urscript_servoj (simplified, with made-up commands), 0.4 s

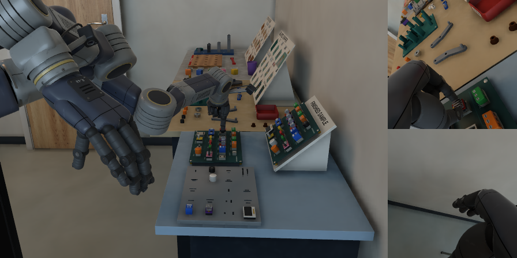R joints -46 100 52 127 -88 -97 -62, 369 -291 1098, 0 0 -100, 94 -34 0, 96, tips 15 -12 123, 21 106 124, 4 106 125, -13 107 122, -28 104 102. L joints -14 66 83 74 -91 -57 42, 493 517 844, -1 7 -100, 5 -100 -7, 1, tips 15 -36 124, 16 -59 125, 6 -45 62, -10 -43 56, -22 -42 51. Torso joints 542. Base. Camera 546 -759 1355, -11 92 -38, 99 11 -3
right: servoj([-0.8014, 1.7468, 0.9114, 2.2106, -1.5320, -1.6903, -1.0764])
right: rq_move(0)
right: set_thumb([0.015, -0.012, 0.123])
right: set_index([0.021, 0.106, 0.124])
right: set_middle([0.004, 0.106, 0.125])
right: set_ring([-0.013, 0.107, 0.122])
right: set_little([-0.028, 0.104, 0.102])
left: servoj([-0.2496, 1.1503, 1.4498, 1.2912, -1.5949, -0.9904, 0.7408])
left: rq_move(253)
left: set_thumb([0.015, -0.036, 0.124])
left: set_index([0.016, -0.059, 0.125])
left: set_middle([0.006, -0.045, 0.062])
left: set_ring([-0.010, -0.043, 0.056])
left: set_little([-0.022, -0.042, 0.051])
set_torso([0.542])
set_base([0.000, 0.000, 0.0000])

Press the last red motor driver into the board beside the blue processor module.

left: servoj([-0.2503, 1.1569, 1.4453, 1.2957, -1.5959, -0.9990, 0.7347])
left: rq_move(255)
left: set_thumb([0.016, -0.051, 0.120])
left: set_index([0.018, -0.046, 0.121])
left: set_ring([-0.011, -0.043, 0.056])
left: set_little([-0.022, -0.042, 0.050])
